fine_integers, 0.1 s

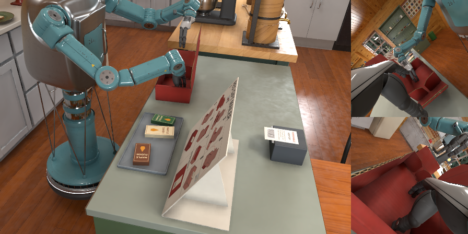R 572 -34 17, 18 2 -98, -6 100 1, 80, tips 20 -3 124, 20 92 125, 4 92 125. L 531 192 159, 1 -24 -97, -5 97 -24, 96, tips 15 12 123, 21 -106 124, 4 -106 125. Base. Camera 796 -1318 739, -15 82 -56, 98 21 4
57201,-3388,1728,-863,29550,188,7964,1993,-274,12410,2048,9218,12471,374,9162,12526,53069,19244,15947,-851,31119,-3859,9600,1544,1164,12290,2112,-10621,12403,394,-10590,12510,0,0,0

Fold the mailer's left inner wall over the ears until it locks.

57142,-3644,380,-867,29618,330,6458,1909,210,12484,2148,9218,12571,378,9107,12528,53277,19495,15748,-825,30996,-3883,9600,1544,364,12390,2112,-10321,12503,394,-10290,12510,2,2,0
